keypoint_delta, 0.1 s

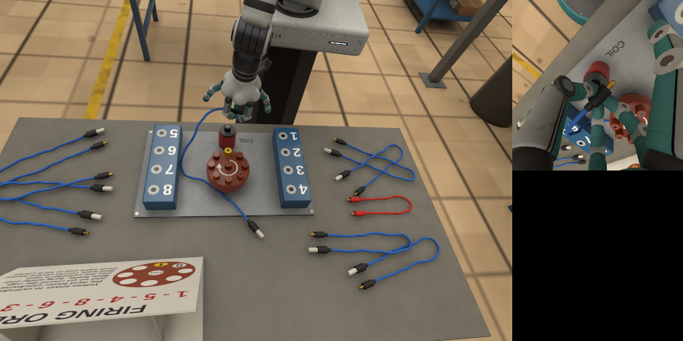R 13 585 568, -7 99 11, -6 11 -99, 12, tips 0 -14 145, 89 -29 145, 8 12 145, -8 11 145, -89 -29 145. Base. Camera 1537, 10 84 54, 99 -12 0

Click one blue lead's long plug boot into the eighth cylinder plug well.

R499501488458487515456489539t500514491i500500500m498488494r503487493l500500500 B500500500
